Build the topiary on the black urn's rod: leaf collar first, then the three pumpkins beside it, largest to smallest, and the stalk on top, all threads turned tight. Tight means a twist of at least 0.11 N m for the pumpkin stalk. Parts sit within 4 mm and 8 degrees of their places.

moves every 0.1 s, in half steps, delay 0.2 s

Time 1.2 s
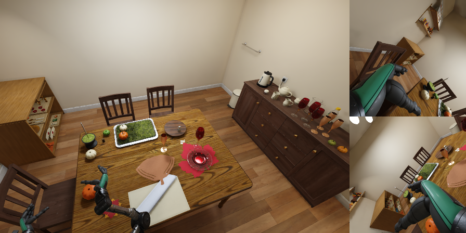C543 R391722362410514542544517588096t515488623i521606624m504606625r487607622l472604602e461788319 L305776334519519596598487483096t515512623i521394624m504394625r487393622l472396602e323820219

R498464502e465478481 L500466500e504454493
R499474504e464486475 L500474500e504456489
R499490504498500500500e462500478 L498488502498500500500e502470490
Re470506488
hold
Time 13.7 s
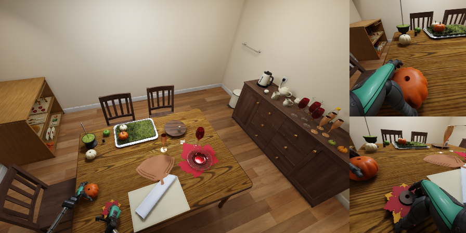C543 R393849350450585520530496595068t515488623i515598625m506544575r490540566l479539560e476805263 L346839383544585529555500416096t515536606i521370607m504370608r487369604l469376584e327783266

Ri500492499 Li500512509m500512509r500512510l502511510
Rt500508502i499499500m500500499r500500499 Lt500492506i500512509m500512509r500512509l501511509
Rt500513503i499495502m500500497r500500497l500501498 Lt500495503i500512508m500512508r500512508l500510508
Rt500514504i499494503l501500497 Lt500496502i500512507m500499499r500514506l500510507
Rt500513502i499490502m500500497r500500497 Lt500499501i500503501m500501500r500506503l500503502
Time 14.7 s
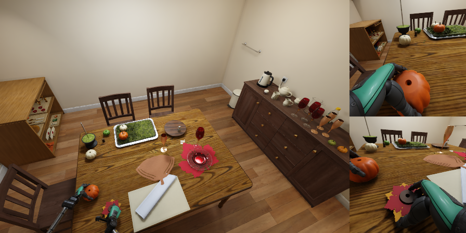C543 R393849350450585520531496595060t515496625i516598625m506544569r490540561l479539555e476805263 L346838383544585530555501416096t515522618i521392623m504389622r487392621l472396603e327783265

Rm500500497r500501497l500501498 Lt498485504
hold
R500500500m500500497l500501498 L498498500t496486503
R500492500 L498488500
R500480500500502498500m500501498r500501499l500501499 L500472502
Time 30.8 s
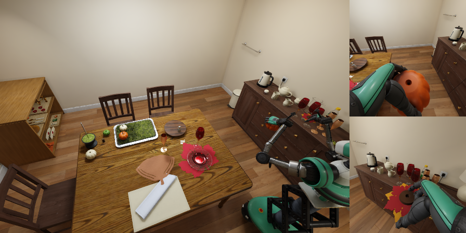C543 R843753533485583553582481553062t515494625i515597626m506545563r490543556l478542551e864781451 L739745505545585529555500416096t515519619i521393624m504392625r487395622l473400605e693768429

B537494516
B538494517
B539494518
B540494518
B541494518
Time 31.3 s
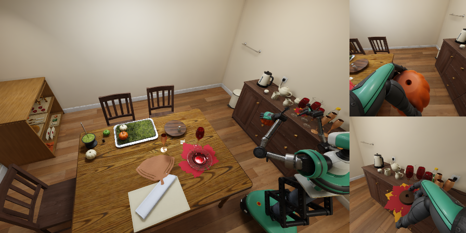C543 R836753555482583552579481558062t515494625i515597626m506545563r490543556l478542551e861781474 L733745521543585532560500420096t515519619i521393624m504392625r487395622l473400605e692768442

B542494519
B543493520
B544493520
B545493520
B545493520
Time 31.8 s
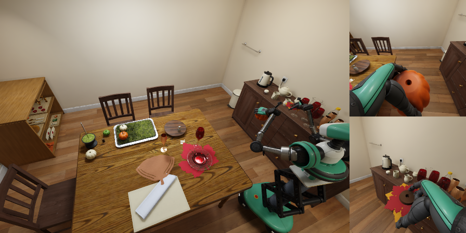C543 R825753580478583551575481564062t515494625i515597626m506545563r490543556l478542551e856781501 L725745538540585534565500424096t515519619i521393624m504392625r487395622l473400605e689768457

B545493520
B545493520
B546494520
Rt499509501 B546493520
B546493521
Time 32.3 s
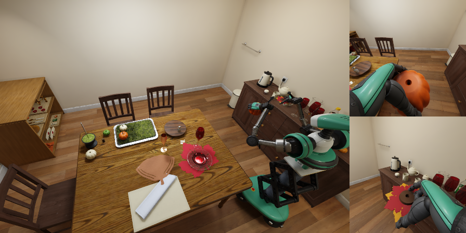C543 R812753605474583549570481569062t515494625i515597626m506545563r490543556l478542551e849781529 L716745556538585537570500429096t515519619i521393624m504392625r487395622l473400605e686768473

B546493521
B545494520
B545493520
Lt498490503m501506501 B545493520
B544493520
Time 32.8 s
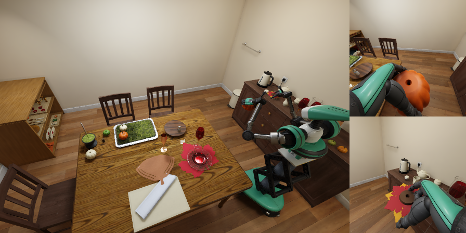C543 R797753630471583547565481574061t514495624i515597626m506545563r490543556l478542551e839781556 L705745574535585540576500435096t515519619i521393624m504392625r487395622l473400605e681768488

B543494519
Lt499488503 B543493519
B543493519
B541494519
B540494518
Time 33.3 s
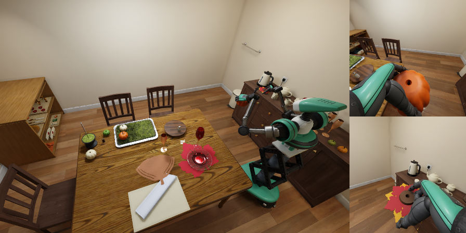C543 R781753652468583545559481578061t514495624i515597626m506545563r490543556l478542551e828781582 L693745590532585542580500440096t515519620i521393624m504392625r487395622l473400605e675768503

Lt498490502 B539494517
B538494517
B537495517
B536495516
B534495515
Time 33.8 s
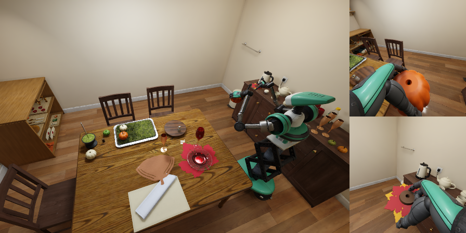C543 R765753671465583543554481582061t514495624i515597626m506545563r490543556l478542551e817781604 L681745603529585544584500445096t515519620i521392623m504392625r487395622l473400605e669768515

B532494514
B531495514
B530495514
B528496513
B526496512
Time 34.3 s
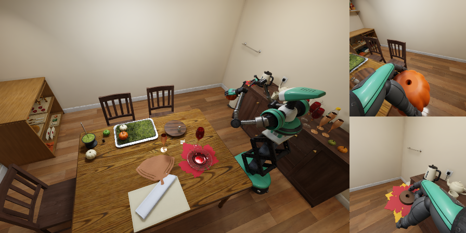C543 R751753686462583541549481585061t514495624i515597626m506545563r490543556l478542551e807781622 L671745614527585546587500450096t515519620i521392623m504392625r487395622l473400605e664768525

B524496510
B523496510
B521497509
B519497509
B516497507
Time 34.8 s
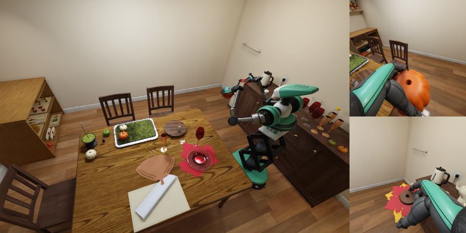C543 R738753698461583539545481587061t514495624i515597626m506545563r490543556l478542551e798781635 L662745622525585547589500454096t515519620i521392623m504392625r487395622l473400605e659768532

B514497507
B512498505
Rt501508502 B511499505
Lt497490502m500507501 B509499504
B506499503
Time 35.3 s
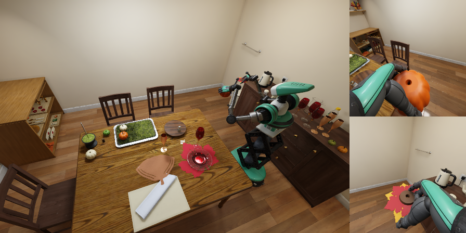C543 R732753704460583538544481588061t514495624i515597626m506545563r490543556l478542551e793781642 L657745626524585548590500456096t515519620i521392623m504392625r487395622l473400605e657768536

B504499502
hold
B501499500
B502499500
B504498501
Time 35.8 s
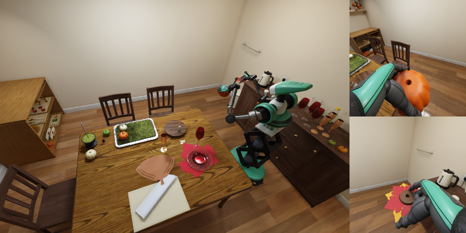C543 R730753706460583538543481588062t515494625i515597626m506545563r490543556l478542551e792781644 L656745628523585548590500457096t515519619i521392623m504392625r487395622l473400605e656768538

B507498502
B509497502
B511496502
B512495503
B514494504
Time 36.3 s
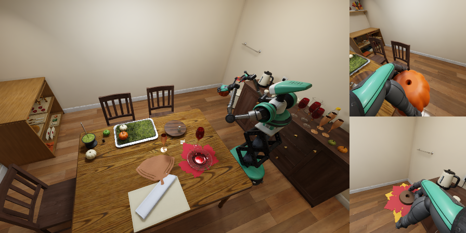C543 R728753708459583538542481588062t515494625i515597626m506545563r490543556l478542551e790781648 L654745630523585548590500457096t515519619i521392623m504392625r487395622l473400605e655768541

B516493505
B519492505
B521492505
B522491505
B524490506
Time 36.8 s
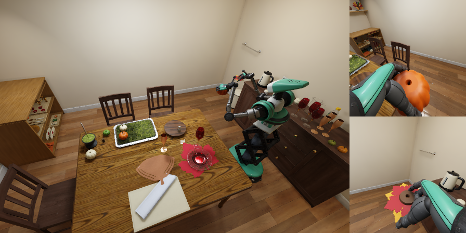C543 R724753717459583537541481589062t515494625i515597626m506545563r490543556l478542551e787781658 L651745637522585548591500458096t515519619i521392623m504392625r487395622l473400605e653768548

B526489507
B527489507
B529489507
B531488507
Lt496491502m501507501 B532487508
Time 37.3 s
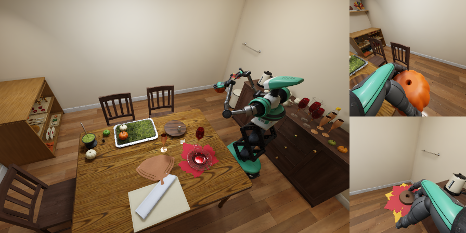C543 R717753730458583536539481590062t515494625i515597626m506545563r490543556l478542551e781781672 L646745648521585549592500461096t515519619i521392623m504392625r487395622l473400605e650768560

B533486509
B535486509
B537485509
B538485509
B539484510
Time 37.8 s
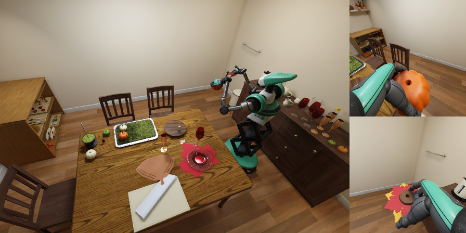C543 R708753746457583535536481591062t515494625i515597626m506545563r490543556l478542551e773781691 L639745663520585549593500463096t514519619i521392623m504392625r487395622l473400605e646768575

B540484510
Lt499490502 B541484510
B541484511
B542483511
B543482511
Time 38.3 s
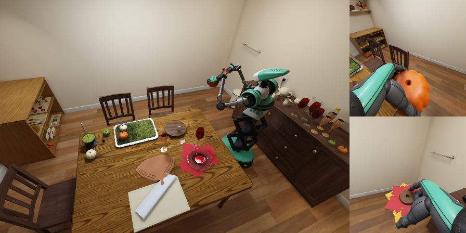C543 R696753766456583533533481592062t515494625i515597626m506545563r490543556l478542551e763781713 L630745680518585550594500467096t514519619i521392623m504392625r487395622l473400605e640768592

B544482511
B545482511
B545482511
B546482511
B546482512
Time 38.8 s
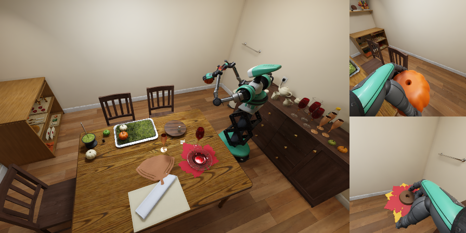C543 R681753787454583531529481594062t515494625i515597626m506545563r490543556l478542551e750781737 L620745698516585551596500471096t515519619i521392623m504392625r487395622l473400605e633768612

B546482512
B545482512
B545482511
B546482511
B546482511
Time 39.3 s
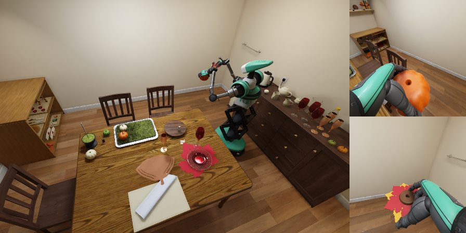C543 R665753808453583529525481595062t515494625i515597626m506545563r490543556l478542551e737781761 L607745717514585551597500475096t515519619i521392623m504392625r487395622l473400605e624768631

B545482512
B544482511
B544482511
B544482511
B543483511
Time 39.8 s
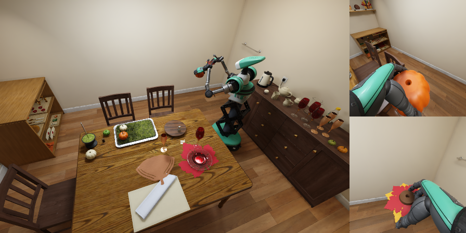C543 R649753828452583527521481596062t515494625i515597626m506545563r490543556l478542551e722781785 L595745735511585552598500479096t515519619i521392623m504392625r487395622l473400605e615768649

B542483511
B542484510
B541484510
B539484510
B538484510
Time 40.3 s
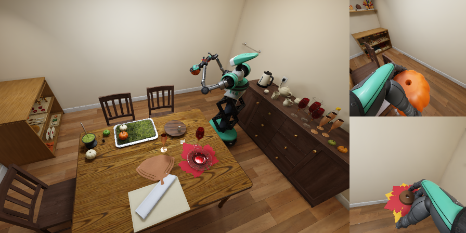C543 R633753847451583526517481597062t515494625i515597626m506545563r490543556l478542551e708781806 L582745751509585552598500483096t515519619i521392623m504392625r487395622l473400605e606768667

B537485509
Rt499509501 B536486509
B534487509
B533487508
B531487508
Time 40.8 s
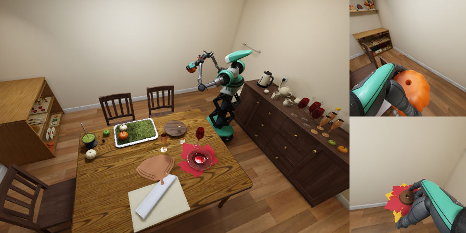C543 R618753862450583524514481597061t514495625i515597626m506545563r490543556l478542551e694781824 L571745765508585553599500486096t515519619i521392623m504392625r487395622l473400605e598768681

Lt499491502m500507501 B530488508
B528489507
B527489506
B525489506
B523491506
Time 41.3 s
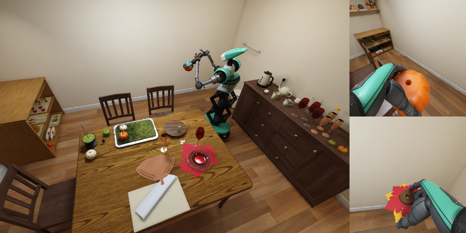C543 R606753875449583522511481597061t514495624i515597626m506545563r490543556l478542551e684781838 L561745776506585553599500489096t515519619i521392623m504392625r487395622l473400605e591768693

B521492506
B519492505
Rt501508502 B518492504
B516494504
B514495504
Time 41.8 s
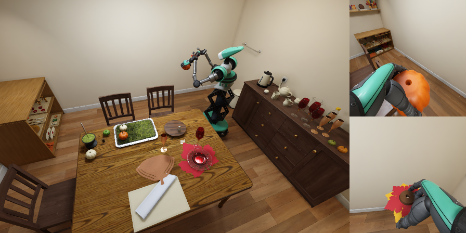C543 R596753883449583521509481598061t514495624i515597626m506545563r490543556l478542551e676781848 L554745784505585553600500491096t515519619i521392623m504392625r487395622l473400605e586768701

B511495503
B509496502
B507497502
B505498501
B503499501
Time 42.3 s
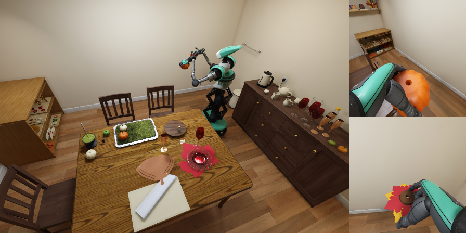C543 R591753888449583521508481598062t514494625i515597626m506545563r490543556l478542551e671781853 L550745788504585553600500492096t515519619i521392623m504392625r487395622l473400605e583768705

hold
hold
hold
hold
hold
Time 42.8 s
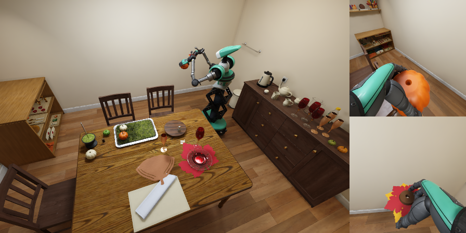C543 R590753888449583521508481598062t514494625i515597626m506545563r490543556l478542551e670781853 L549745789504585553600500492096t515519619i521392623m504392625r487395622l473400605e582768705

hold
hold
hold
Lt497490502
B501499501
B504498503
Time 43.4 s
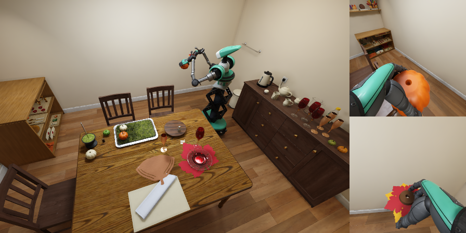C543 R590753888449583521508481598062t514494625i515597626m506545563r490543556l478542551e670781853 L549745789504585553600500492096t515519619i521392623m504392625r487395622l473400605e582768705

B507496505
B509495506
B512493508
B515492510
B517491512
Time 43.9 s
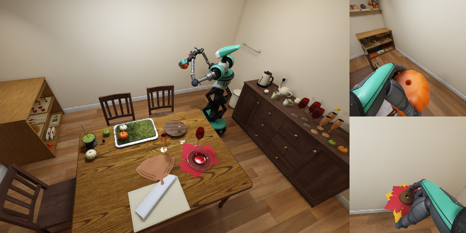C543 R586753890448583520506481598062t514494625i515597626m506545563r490543556l478542551e667781857 L547745790503585553600500494096t515519619i521392623m504392625r487395622l473400605e582768707

B519490514
B521488516
B524486517
B526485518
B529485520
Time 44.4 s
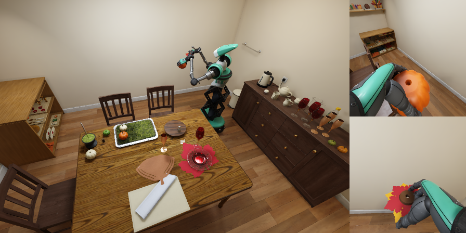C543 R574753895447583517501481598062t514494625i515597626m506545563r490543556l478542551e656781866 L540745793501585553600500499096t515519619i521392623m504392625r487395622l473400605e579768712

B531484522
B533483523
B534481524
B536480526
B538480527
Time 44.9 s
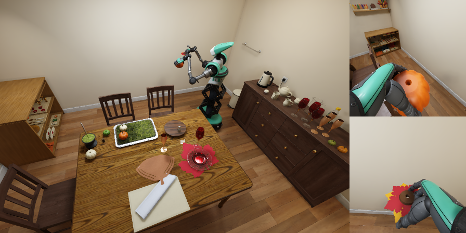C543 R554753902446583513493481598062t514494625i515597626m506545563r490543556l478542551e639781880 L529745798496585553600500507096t515519619i521392623m504392625r487395622l473400605e574768720

B539479528
B540478528
B542478529
B543478530
B544477531
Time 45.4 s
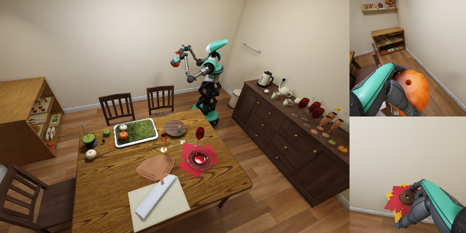C543 R529753909445583507483481597062t514494625i515597626m506545563r490543556l478542551e616781895 L515745802491585552598500517096t515519619i521392623m504392625r487395622l473400605e568768730

B544476532
B545476532
B545476532
B546476532
B546475532
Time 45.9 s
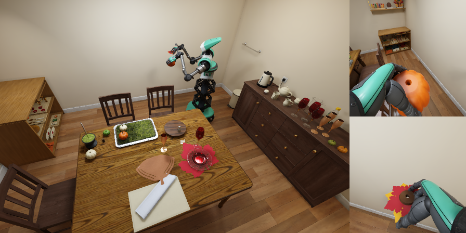C543 R500753913445583501472481594062t514494625i515597626m506545563r490543556l478542551e587781909 L498745806485585551596500529096t515519619i521392623m504392625r487395622l473400605e559768739

B546475532
B546476532
B546476532
B545476532
B544477532
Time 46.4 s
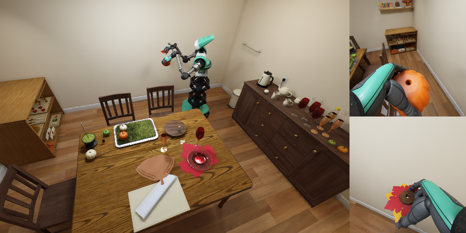C543 R470753914445583494461481590062t514494625i515597626m506545563r490543556l478542551e557781921 L480745807479585549592500540096t515519619i521392623m504392625r487395622l473400605e549768748

B543477531
B542477530
B541478529
B540479528
B539479527
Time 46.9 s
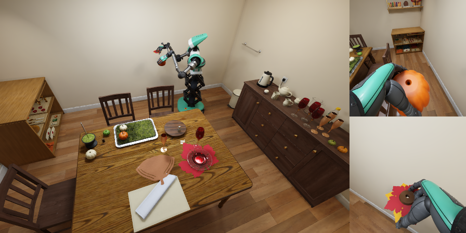C543 R441753912446583488451481585062t514494625i515597626m506545563r490543556l478542551e527781927 L464745806474585546587500550096t515519619i521392623m504392625r487395622l473400605e539768756

B537480526
B535481525
B534482524
B532483523
B530484521
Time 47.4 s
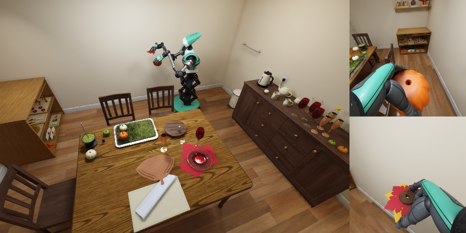C543 R418753907447583483443481580062t514494625i515597626m506545563r490543556l478542551e502781931 L450745804469585543582500558096t515519619i521392623m504392625r487395622l473400605e529768761

B527485519
B525486518
B523487517
B521488515
B518490513
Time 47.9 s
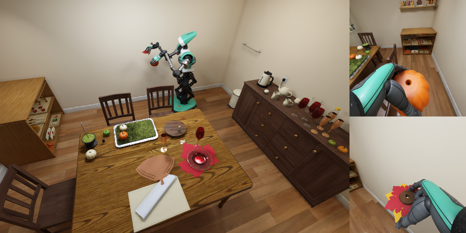C543 R400753902449583479438481576062t514494625i515597626m506545563r490543556l478542551e482781932 L440745801466585541577500563096t515519619i521392623m504392625r487395622l473400605e522768764

B516492511
B514493509
B511494507
B508495506
B505497504
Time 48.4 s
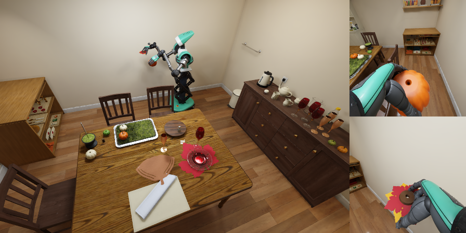C543 R391753898450583477435481574062t514494625i515597626m506545563r490543556l478542551e472781932 L434745800465585540575500566096t515519619i521392623m504392625r487395622l473400605e517768766

hold
B501499501
B502499501
B504499501
B505499501
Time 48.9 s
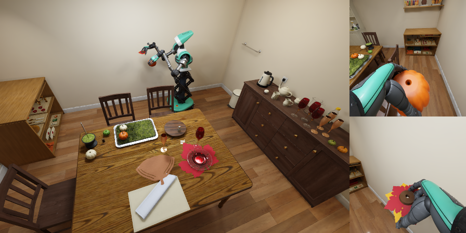C543 R389753898450583477434481573062t514494625i515597626m506545563r490543556l478542551e469781932 L434745799464585540574500567096t515519619i521392623m504392625r487395622l473400605e517768766

B507498502
B509498503
B511498504
B513497505
B514496505
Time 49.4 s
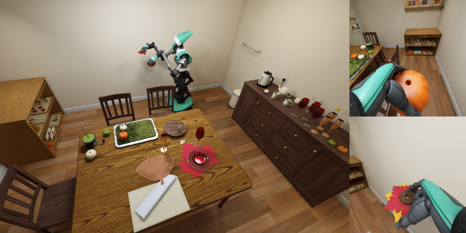C543 R385753896450583476434481572062t514494625i515597626m506545563r490543556l478542551e465781931 L430745799464585539574500568096t515519619i521392623m504392625r487395622l473400605e513768766

B516496505
B517496506
B519496507
B521495507
B523495507
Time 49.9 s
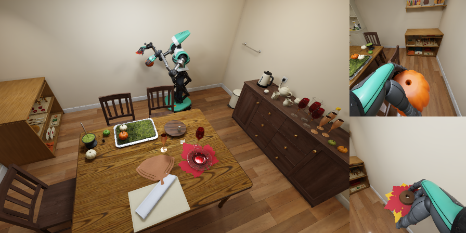C543 R376753893450583475432481571062t514494625i515597626m506545563r490543556l478542551e455781929 L423745796463585538572500569096t515519619i521392623m504392625r487395622l473400605e507768765

B524494508
B525494509
B527493509
Rt502509501 B529493510
B530493510
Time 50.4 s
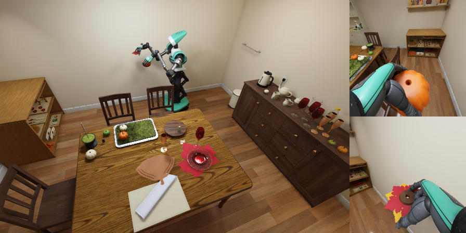C543 R362753888451583474430481569062t514494625i515597626m506545563r490543556l478542551e440781927 L412745793462585537570500571096t515519619i521392623m504392625r487395622l473400605e497768764

B531493511
B533493511
B534492512
Rt499508501i500489501 B535492512
B536491512
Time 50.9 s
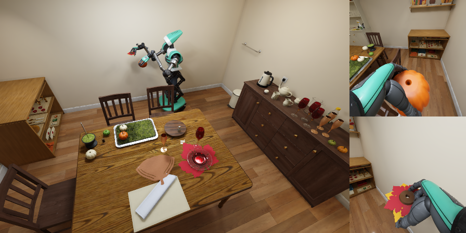C543 R343753880452583472427481566061t516495624i515597626m506545563r490543556l478542551e421781923 L397745787461585536567500574096t515519619i521392623m504392625r487395622l473400605e485768762

B537491512
B538491513
B539491513
B541491514
B541491514
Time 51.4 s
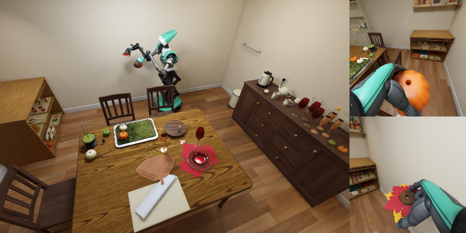C543 R324753872454583470425481563061t515494624i515596626m506545563r490543556l478542551e399781917 L383745781459585534564500577096t515519619i521392623m504392625r487395622l473400605e470768760

B542490514
B543490514
B544490515
B544490515
Rt499509502i501491502 B544490515
